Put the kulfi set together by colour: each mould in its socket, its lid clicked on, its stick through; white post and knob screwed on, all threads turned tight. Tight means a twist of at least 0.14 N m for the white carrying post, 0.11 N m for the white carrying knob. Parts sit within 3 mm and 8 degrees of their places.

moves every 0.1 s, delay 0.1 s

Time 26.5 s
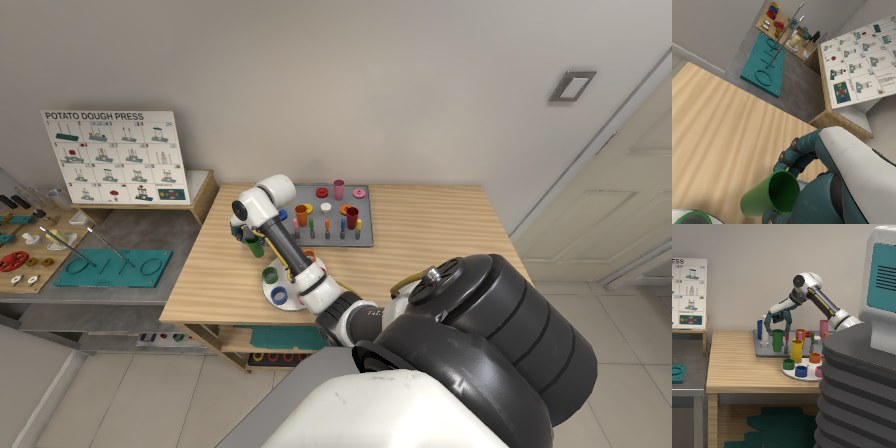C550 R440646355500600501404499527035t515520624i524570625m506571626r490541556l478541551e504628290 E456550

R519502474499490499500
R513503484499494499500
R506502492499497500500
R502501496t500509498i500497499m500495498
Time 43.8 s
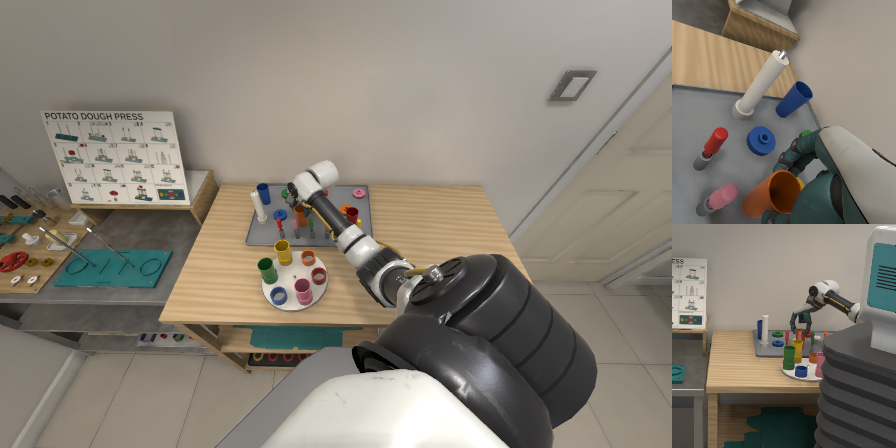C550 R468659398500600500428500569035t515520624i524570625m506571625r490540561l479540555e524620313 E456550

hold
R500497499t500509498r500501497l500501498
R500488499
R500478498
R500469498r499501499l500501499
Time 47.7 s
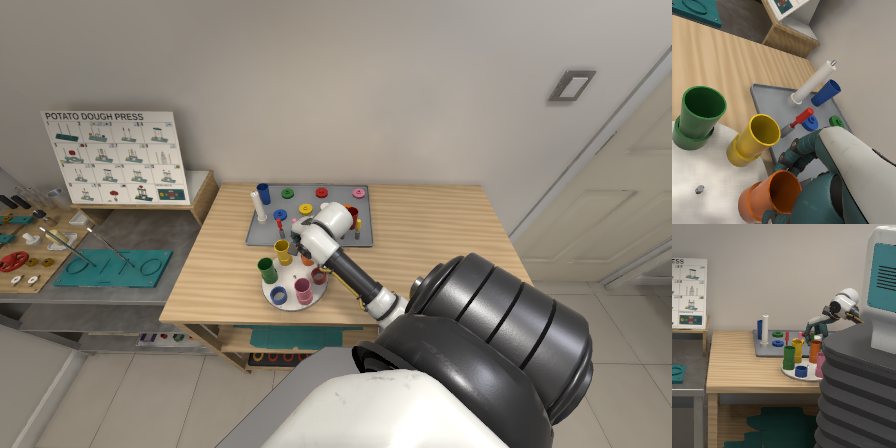C550 R476657358500600500431500572035t515521624i524569625m506571625r490543556l478542551e542632283 E456550

hold
hold
R499499499
hold
R498499500
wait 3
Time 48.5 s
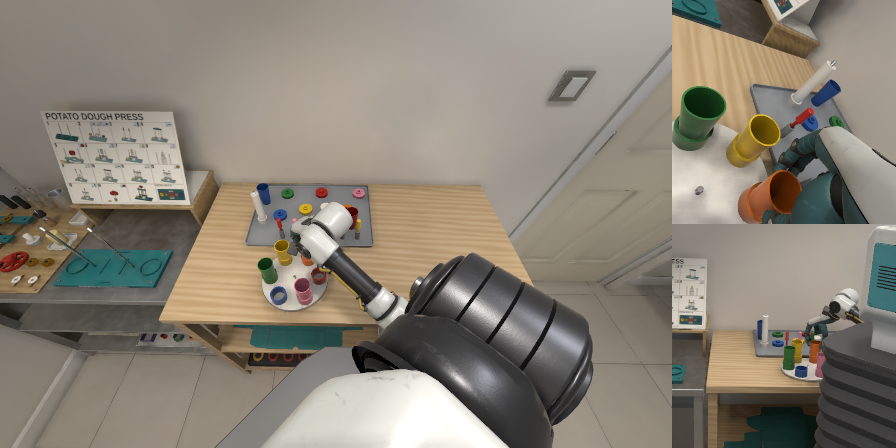C550 R476658359500600500431499573035t515521624i524569625m506571625r490543556l478542551e542632283 E456550

Rt500506499i500497499m500497499
R500498499t500499500i500499500m500499500
Rt500498500i500502500m500502500
R500496499t500496500i500505500m500504500
R500489500t500491500i500513500m500511500r500499502l500499501
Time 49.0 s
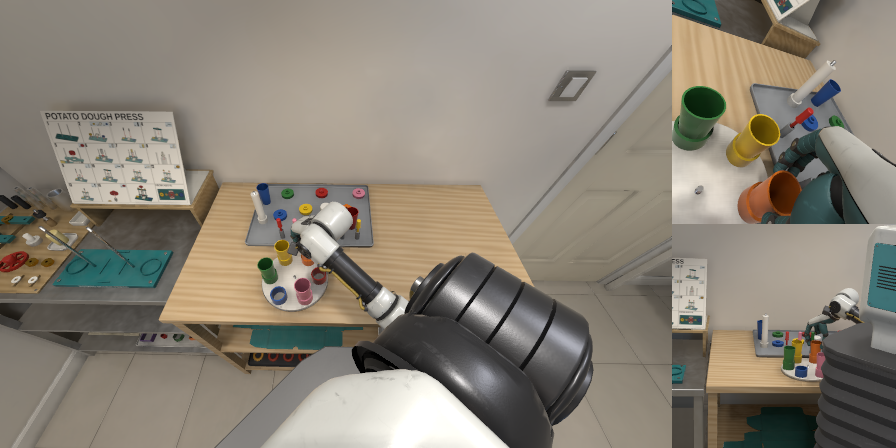C550 R476657358500600500431500573038t515518624i524570625m506572625r490543556l478542551e542632283 E456550

R501482502500499500500t500492500r500496504l501497503
R507479509500496500500t500496500i500507500m500506500r500499505l500499504
R515480516500493500500r500499503l501499503
R524482525500490500500r500501505l501500506
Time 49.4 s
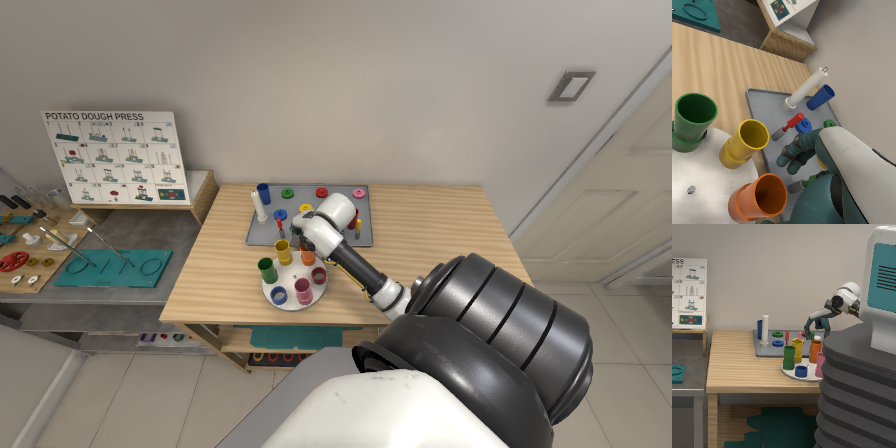C550 R478651361500600500429500570056t515511624i524582625m506582625r490541560l478540554e546630288 E456550

R530485530500488500500
R534489535500485500500
R537491538500484500500r500500502l500500501
R539494540499483500500
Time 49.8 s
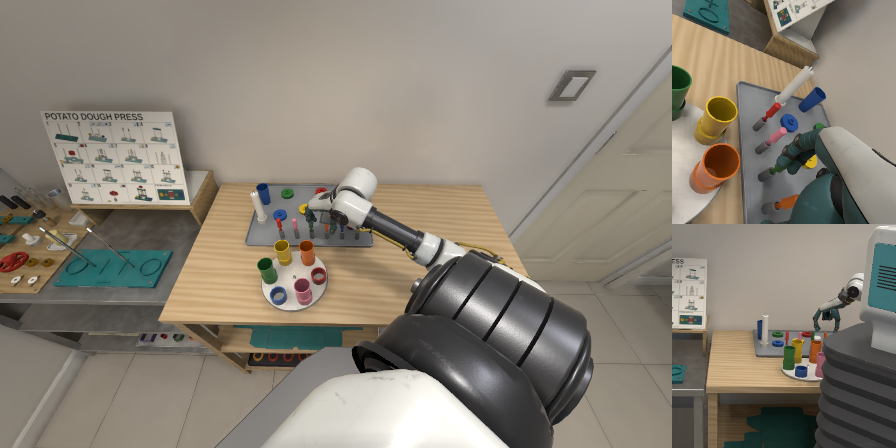C550 R490647373500600500417500556056t515511624i524582625m506582625r490541564l479539559e568611305 E456550

R540497542500483500500r500499501
R537501541500484500500r500499501
R533505536500486500500
R524508525500489500500
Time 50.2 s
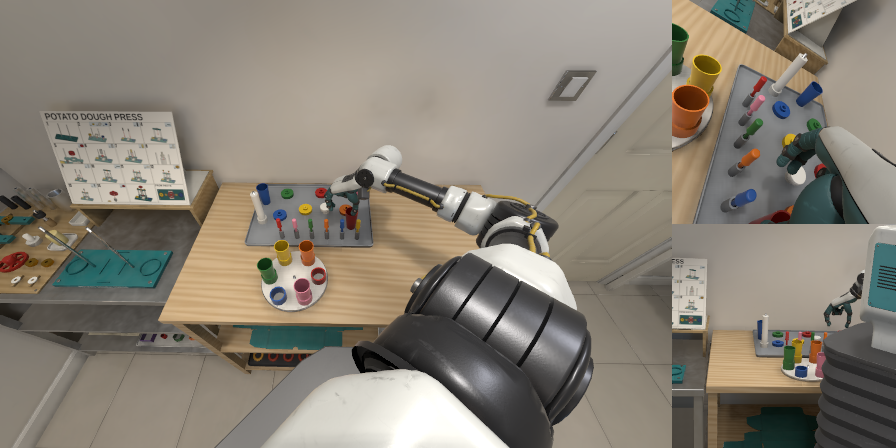C550 R504646387501600500408500539056t515511624i524582625m506582625r490541566l479539559e577590318 E456550

R516510516500493500500
R508508507500496500500
R503503502
hold
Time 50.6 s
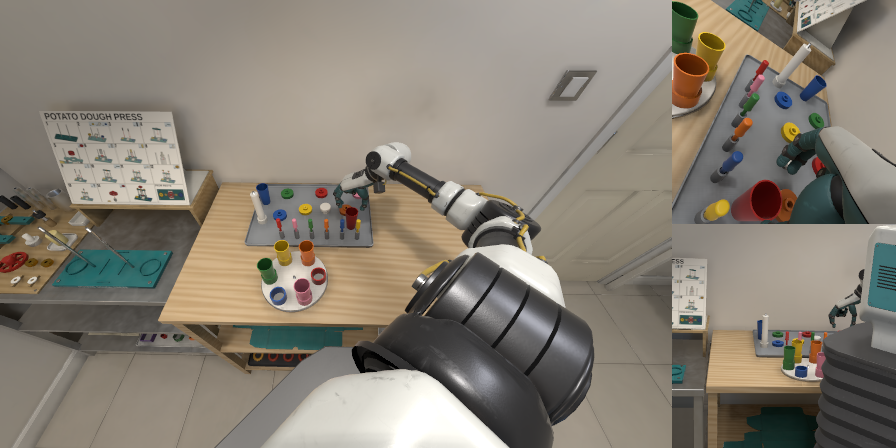C550 R511650395500600500404500528056t515511624i524582625m506582625r490540566l479539559e572592320 E456550

R500499499
hold
hold
R499504499
R499510498
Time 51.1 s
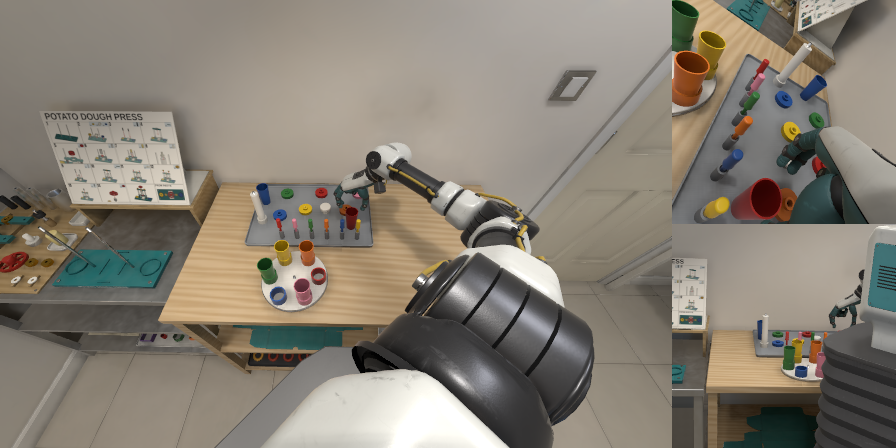C550 R512650395500600500404500528056t515511624i524582625m506582625r490540566l479539559e572593320 E456550

R500515498
R500516498t500505500i500495500m500495500
R500513499
R499510499t500505500i500495500m500495500
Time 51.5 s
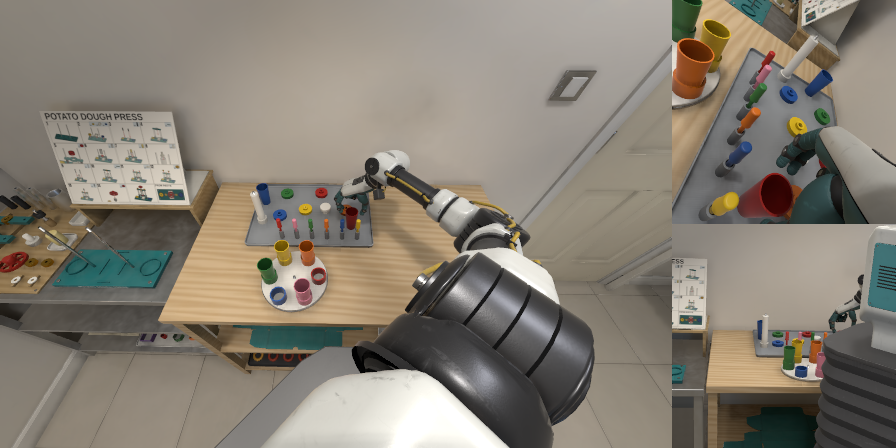C550 R512657395500600500404500528051t515513624i524580625m506580625r490540566l479539559e570597319 E456550

R499505499t500504500i500495500m500495500
R499502499t500504500i500495500m500495500
R500500499t500504500i500495500m500495500
Rt500504500i500495500m500495500
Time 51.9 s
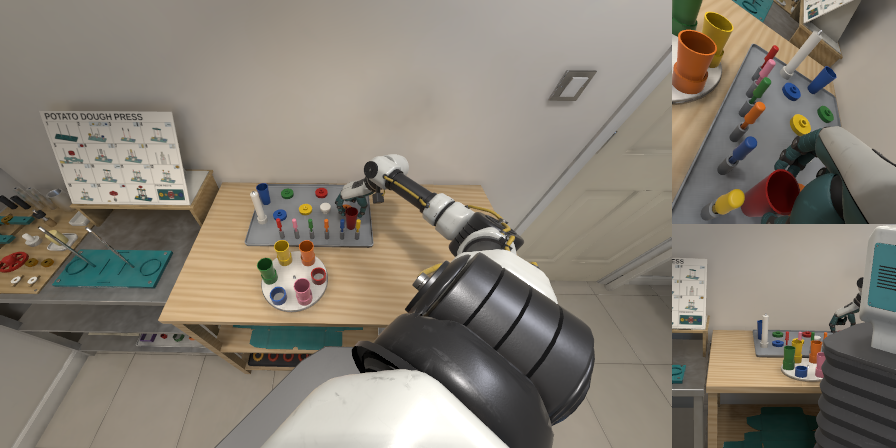C550 R512659395500600500404500528040t515518624i524573625m506573625r490540566l479539559e568599318 E456550

Rt500504500i500495500m500495500
Rt500501500i500499500m500499500
Rt501506499i499498499m500498499r500500499
Rt501512498i499496499m500496498r500500497l500500497
Rt501514497i499494499m500494498l501500497
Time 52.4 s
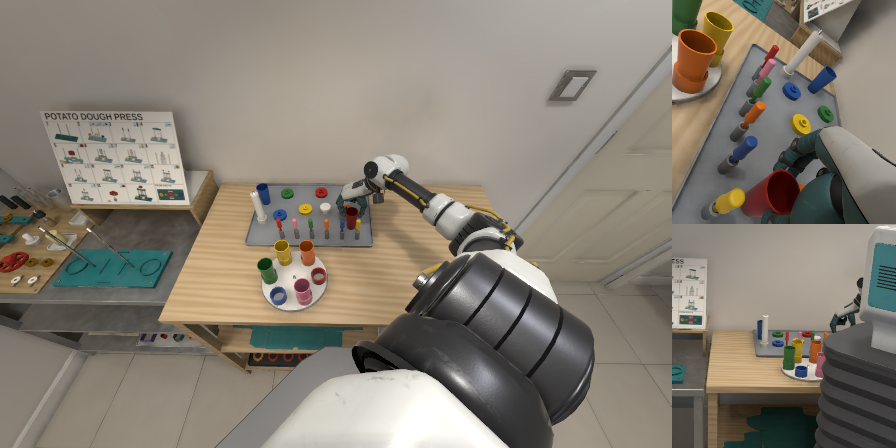C550 R512659395500600500404500528037t515519625i524571626m506571626r490540566l479539559e568599318 E456550

R499493499r500500497
R499484499t501513497i499492498m500493498r500500497l501501498
R499475499l501500498
R500469498r500500497l500500498
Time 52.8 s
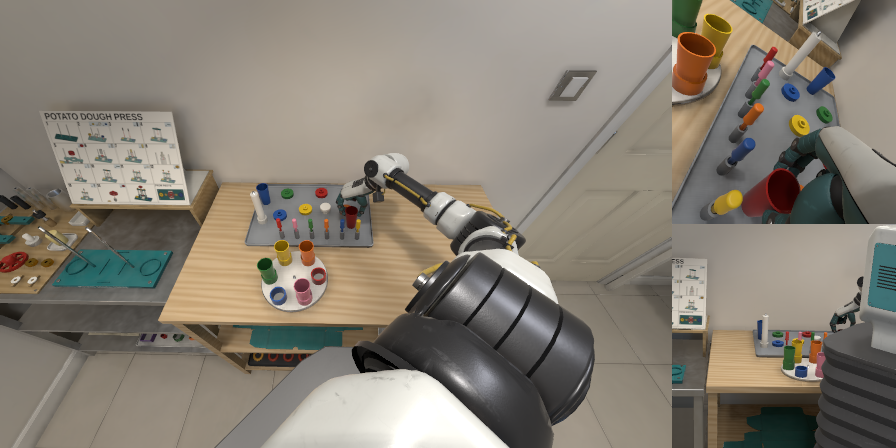C550 R512657395500600500404500528035t515521624i524571626m506571625r490540562l479540556e569598319 E456550

R500466498r500500497l500500498
R499464499
R497464499500499500500t500514498r500501497l500501498
R493465497500497500500
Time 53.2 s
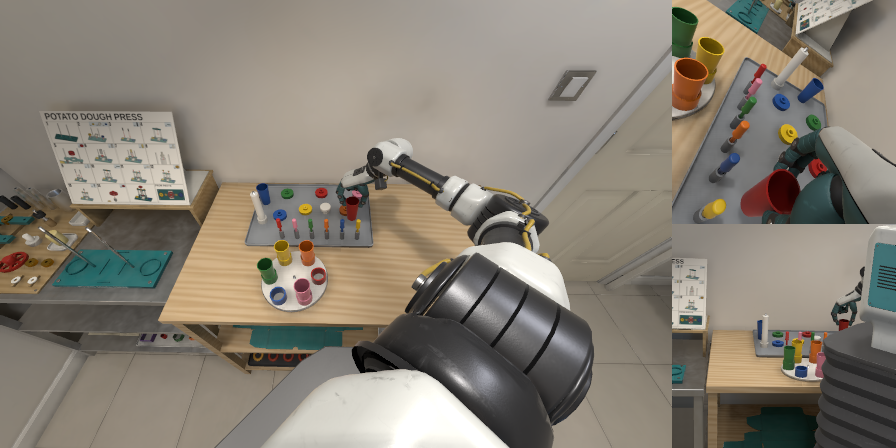C550 R512645395500600500404500528035t515520624i524570625m506570625r490540559l479540553e575588321 E456550

R485468493500494500500
R474472488500490500500r500501499l500501499
R463478481500486500500
R454484474500484500500
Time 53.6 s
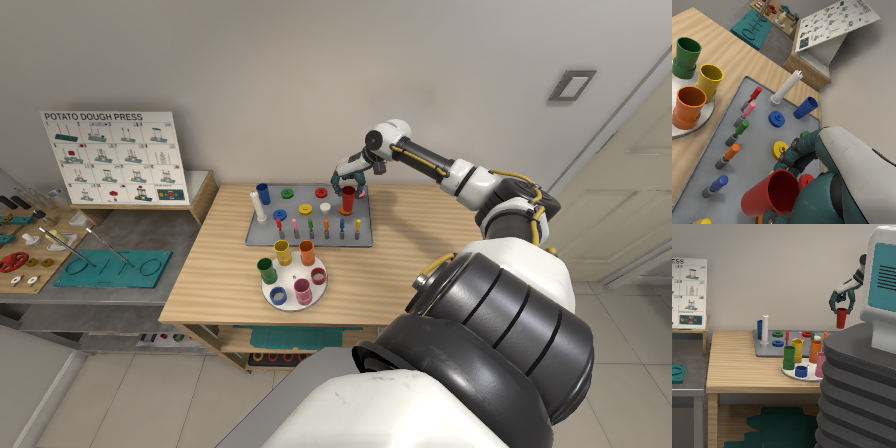C550 R506633393500600500402500521035t514520624i524570625m506570625r490541557l478541552e575583324 E456550

R452490465500485500500r499502499
R456494457500488500500
R465497450
R475499444499501500500
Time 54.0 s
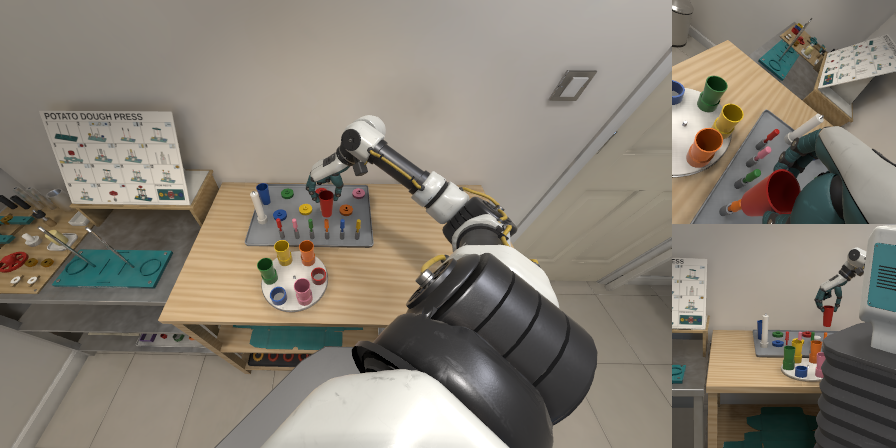C550 R489629380500600501400500501035t514520624i524570625m506570625r490543556l478542551e565596323 E456550

R486502441500508500500
R496505440500513500500
R502510443500515501500
R505515450499515501500
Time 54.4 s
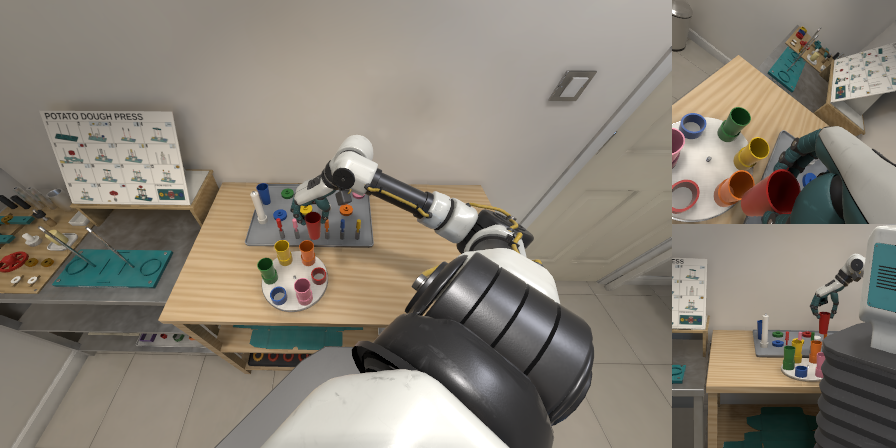C550 R483630359501600501400501509035t514520624i524570625m506570625r490543556l478542551e573595317 E456550

R504521462499513501500
R503527476499509500500
R501530488499505500500
R499529495
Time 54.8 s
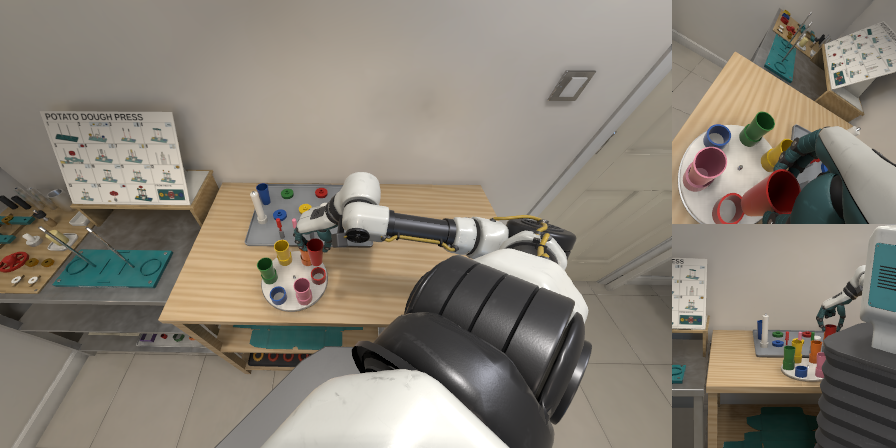C550 R485638344500600500404500527035t514520624i524570625m506570625r490543556l478542551e582595308 E456550

R498522498
R498511500t502514497
hold
hold
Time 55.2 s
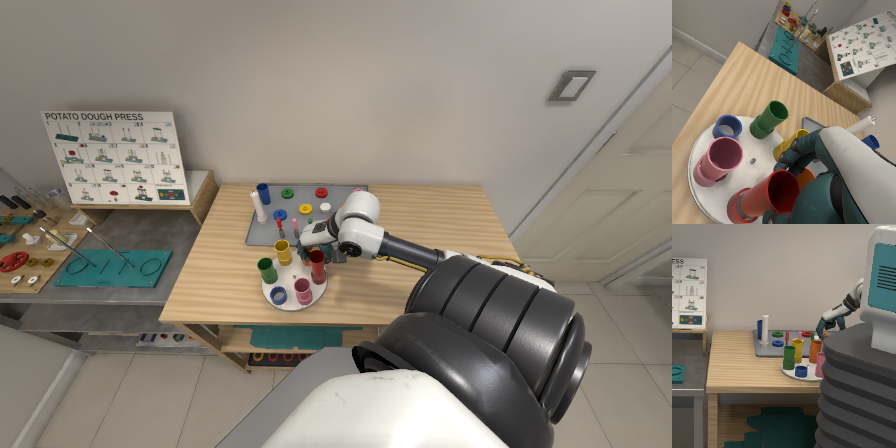C550 R485647342500600500404500528035t514520624i524570625m506570625r490543556l478542551e577609298 E456550

hold
hold
hold
R497499499
hold
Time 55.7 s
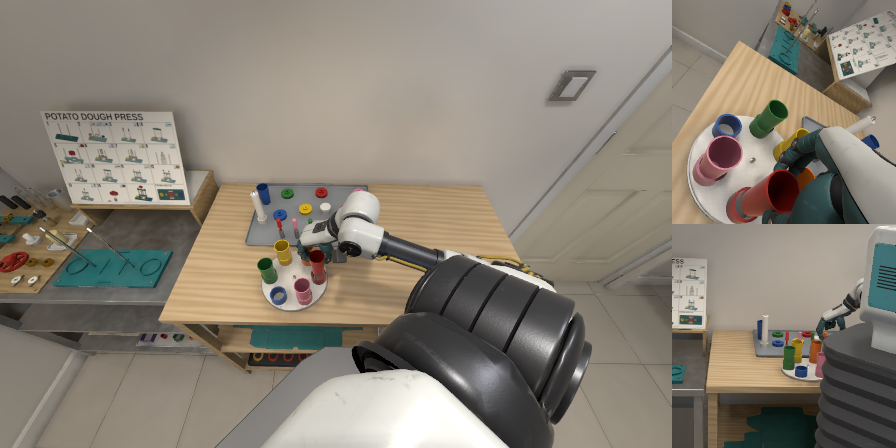C550 R485647342500600500404500528035t515520624i524570625m506570625r490543556l478542551e577608298 E456550

hold
hold
R498504501
R498509501
R498513501
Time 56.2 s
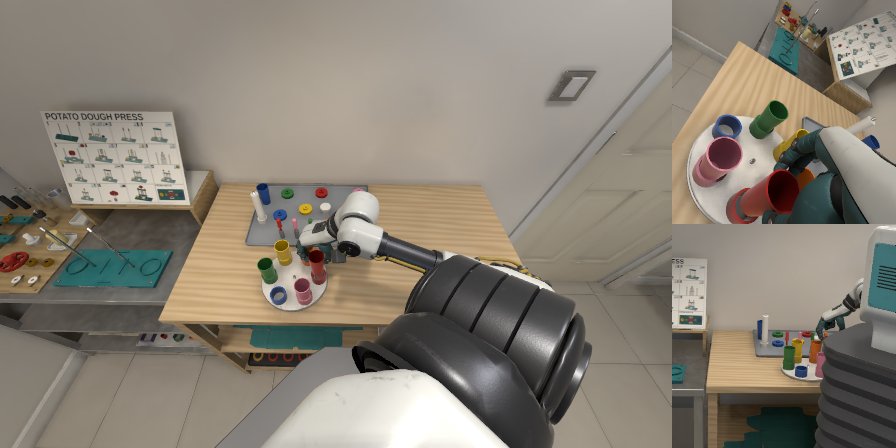C550 R485647343500600500404500528035t515520624i524570625m506570625r490543556l478542551e576610297 E456550

R499515500
R499516499501501500500
R499516499
R498513499
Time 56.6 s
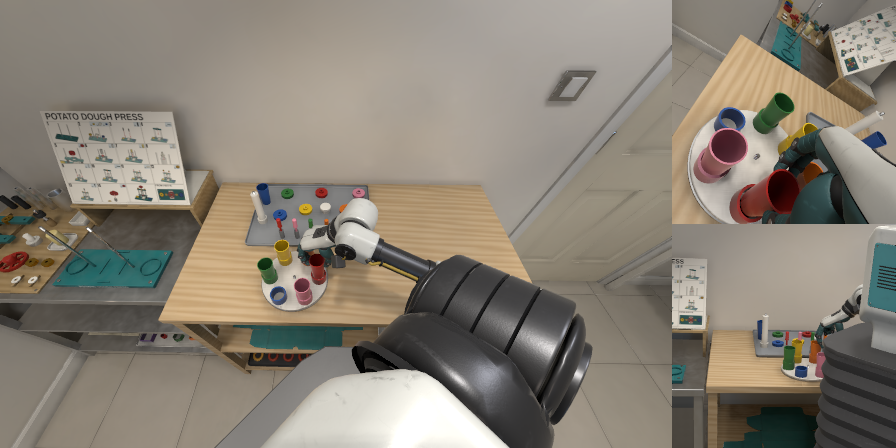C550 R485653343500600500404500528035t515520624i524570625m506570625r490543556l478542551e573615292 E456550

R498508500
R499503500
R499500500
hold
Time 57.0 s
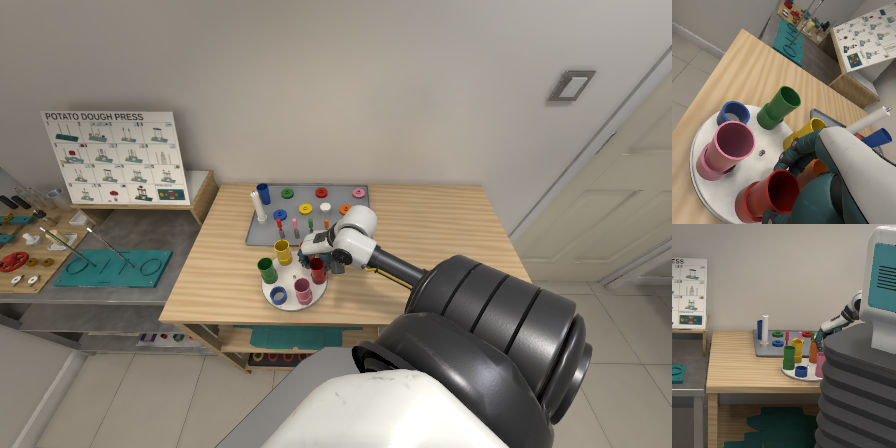C550 R485658343500600500404500529035t515520624i524570625m506570625r490543556l478542551e570618289 E456550

hold
Rt500507499i500497500m500497499
Rt501500500i500499500m500499500
R499498500t500498500i500502500m500502500
R499496500t500496500i500504500m500504500
R499489499t500491500i500511500m500512500r500499502l500499501
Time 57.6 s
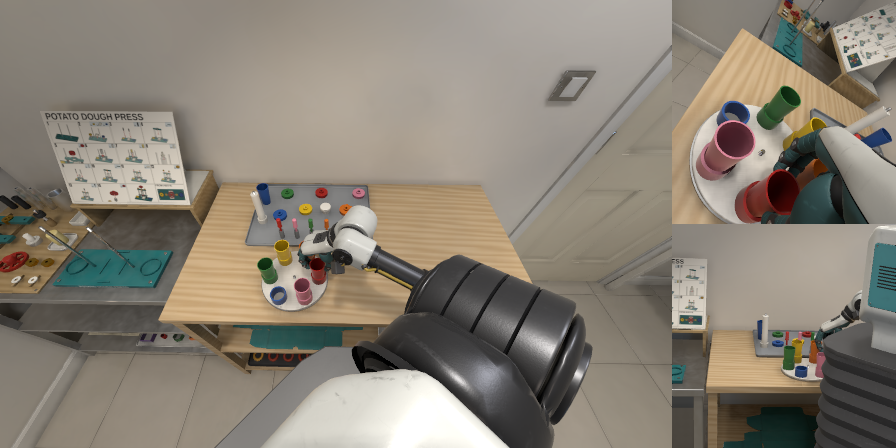C550 R485658343500600500404500529037t515519624i524571625m506571625r490543556l478542551e571618289 E456550

R498482500i500510500m500511500r501497503l500500503
R497479504t500496500m500507500r500499505l500499503
R494480510500502500500i500502500r500499503l501498506
R490483520500504500500r500501505
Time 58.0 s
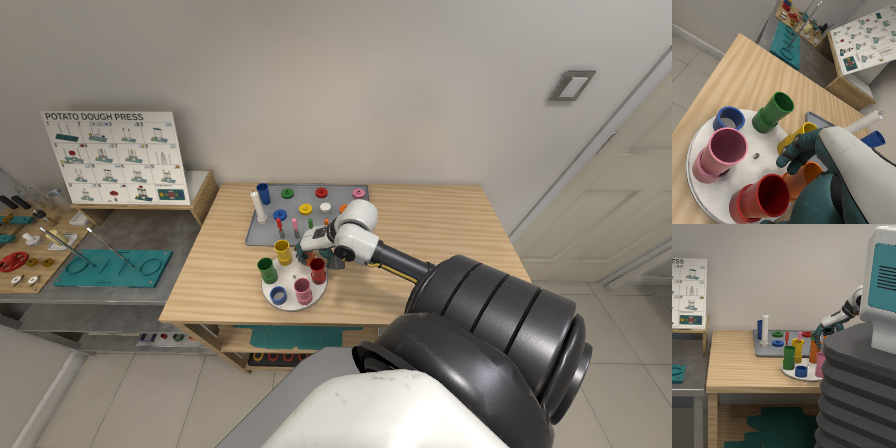C550 R484652344500600501404500529057t515511624i524582625m506582625r490541559l478541554e573615293 E456550

R485485531500506500500r500499505l500500503
R481489542500508500500l500500502
R478493549500510500500r500500502
R477496552500510500500r500500501
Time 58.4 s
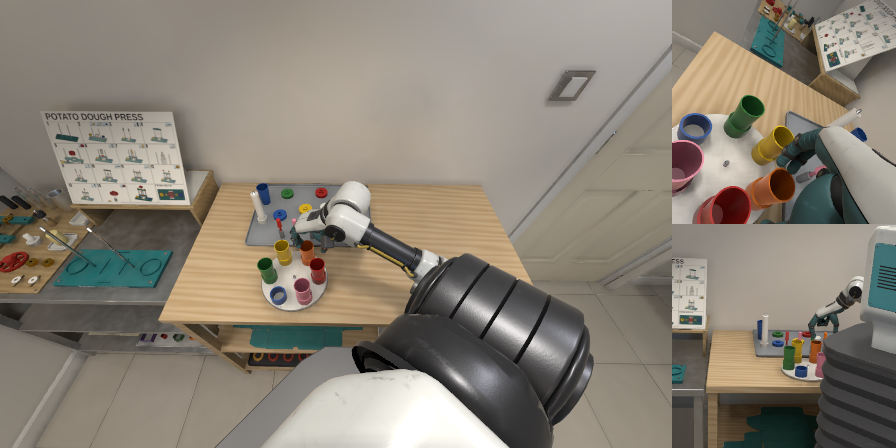C550 R480647355500600500407500536056t515511624i524582625m506583625r490540565l478540558e564618300 E456550

R477497553500510499500
R478498553501510499500
R478499552501511500500
R479500552501511500500
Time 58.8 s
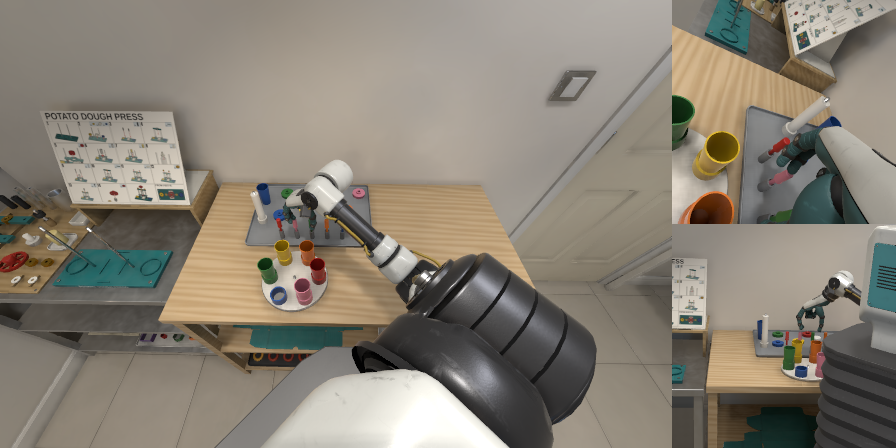C550 R473646373500600499412500547056t515511624i524582625m506583625r490540566l478539559e541622307 E456550

R478500553501511500500
R478501552501510500500
R479502551502510500500
R482502546502510500500
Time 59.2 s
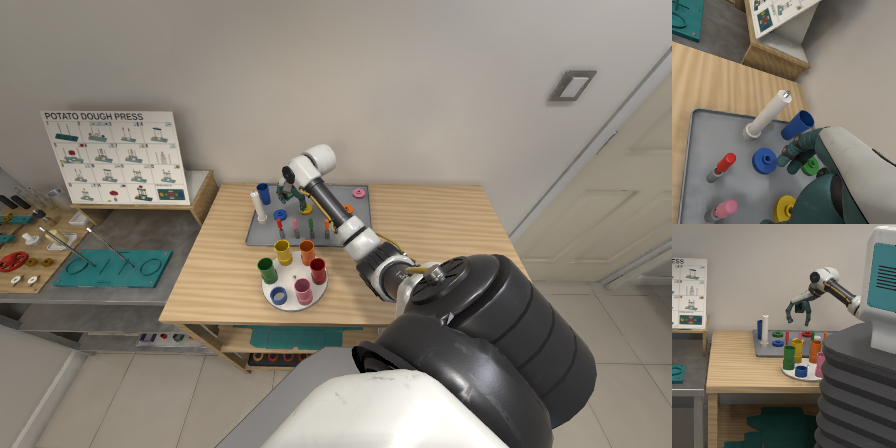C550 R463647396500600499420501560056t515511624i524582625m506583625r490540566l478539559e521617316 E456550

R485502538502508499500
R490501526501506499500
R494501516501504500500
R498500507
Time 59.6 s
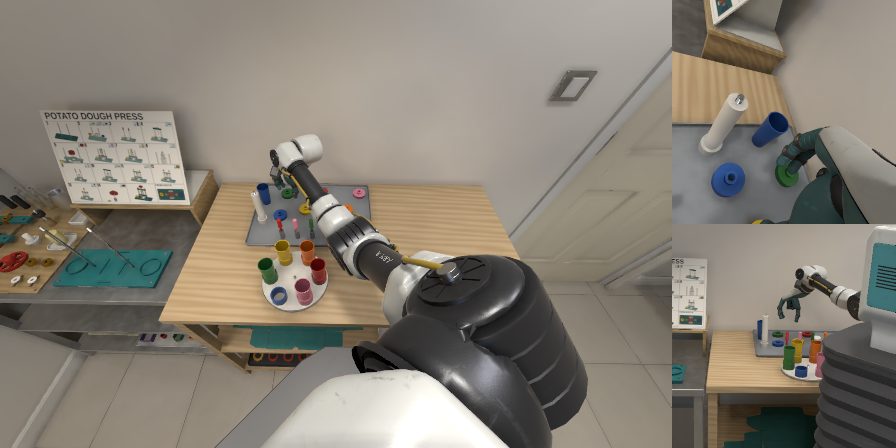C550 R458648411500600499426501568056t515511624i524582625m506583625r490540566l478539559e507606324 E456550

hold
hold
hold
hold
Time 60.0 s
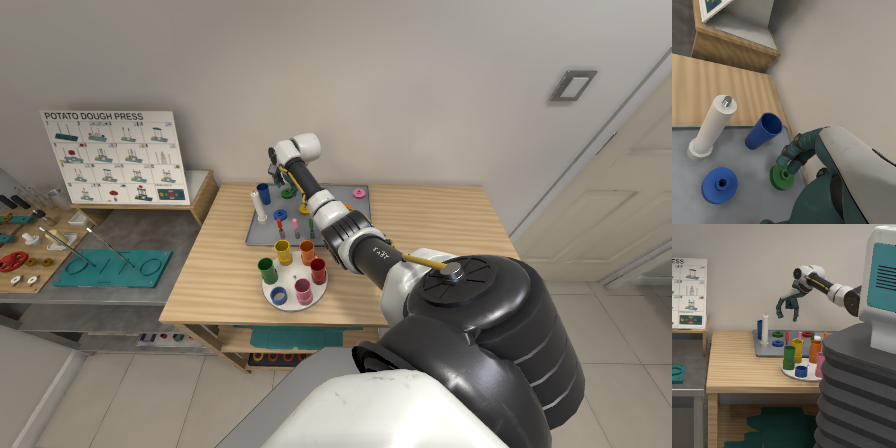C550 R457648414500600499428500570056t515511624i524582625m506583625r490540566l478539559e505604325 E456550

hold
hold
R502498498
hold
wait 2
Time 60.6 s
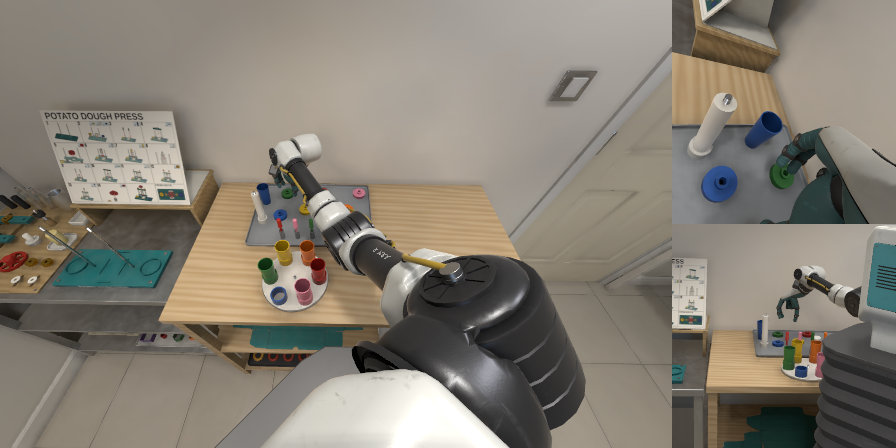C550 R457648414500600500428500570056t515511624i524582625m506583625r490540566l478539559e506605325 E456550

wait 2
Re500502501
R500497498
Re501509502
Re501511502
Re501514503
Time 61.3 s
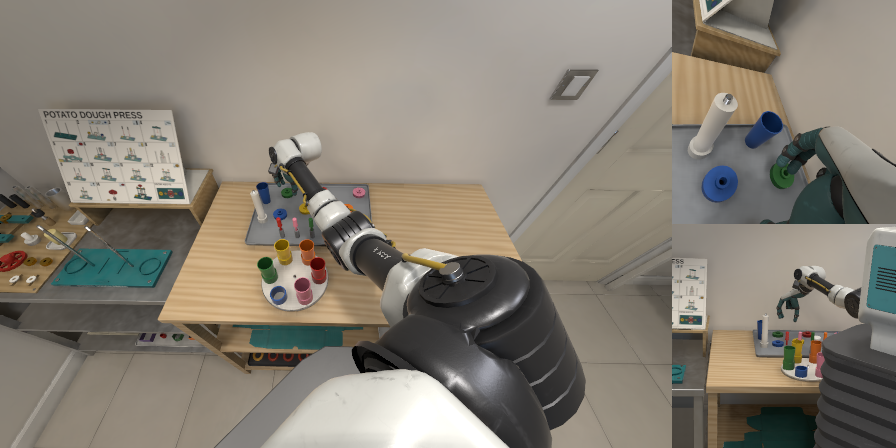C550 R457647414500600500428500570056t515511624i524582625m506583625r490540566l478539559e506605325 E456550

Re501514504
Re500515504
R500497498e500517505
Re500518505
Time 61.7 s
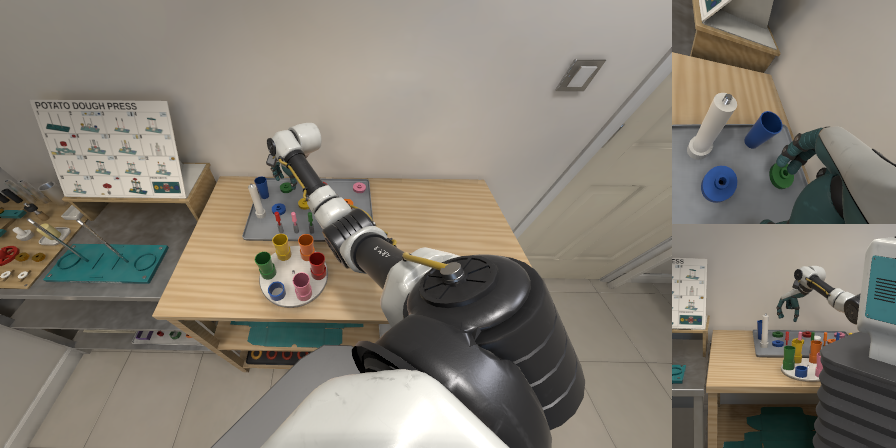C550 R457641414500600500428500570056t515511624i524582625m506583625r490540566l478539559e506605326 E456550

Re500518506
Re499518506
Re499518507
Re499518507
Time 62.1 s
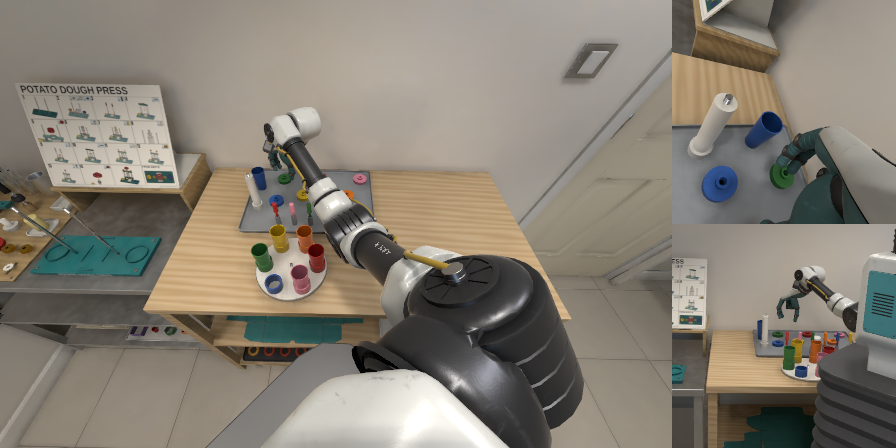C551 R458631413500600500428500570056t515511624i524582625m506583625r490540566l478539559e507602327 E456550

Re498518507
Re498517508
Re498516507
Re498514507
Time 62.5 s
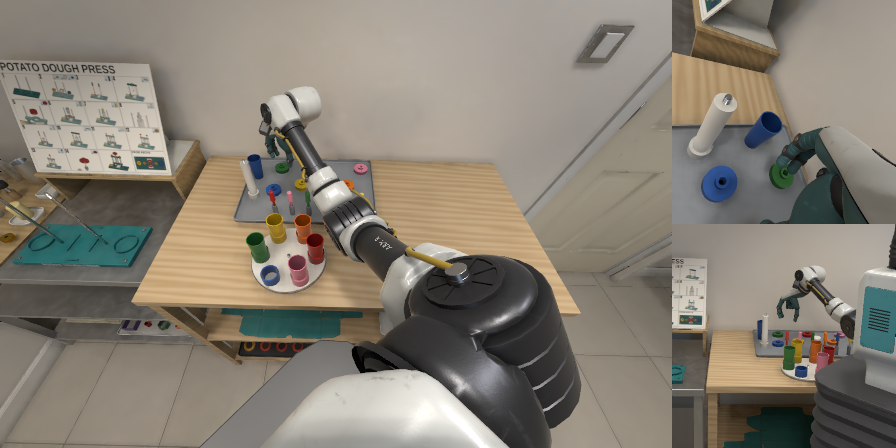C551 R460622412500600500428500570056t515511624i524582625m506583625r490540566l478539559e508601328 E456550

Re498513506
R500499498e498511506
Re498509505
hold
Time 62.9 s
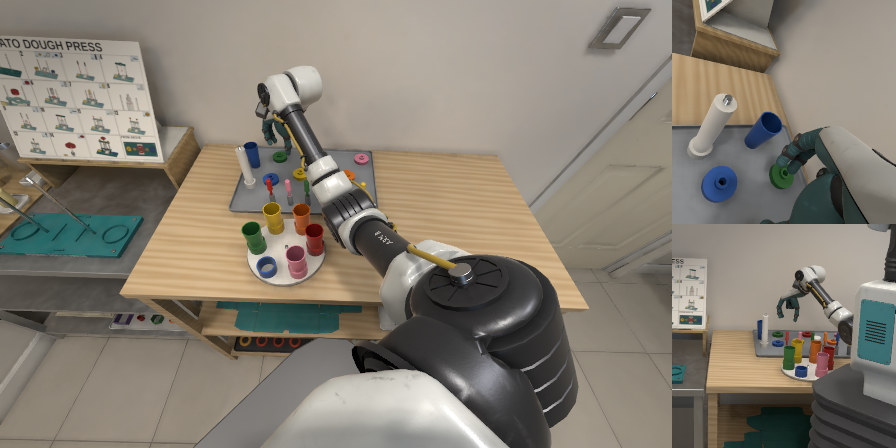C552 R461613410500600500428500570056t515511624i524582625m506583625r490540566l478539559e509599329 E456550

Re499504503
R500498499
hold
hold
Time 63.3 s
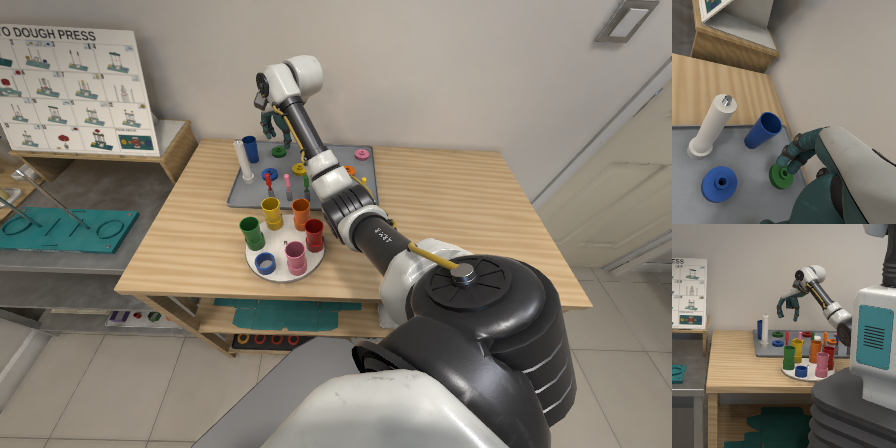C553 R462610409500600500428500570056t515511624i524582625m506583625r490540566l478539559e509597329 E456550

hold
hold
B502503500
B510511499
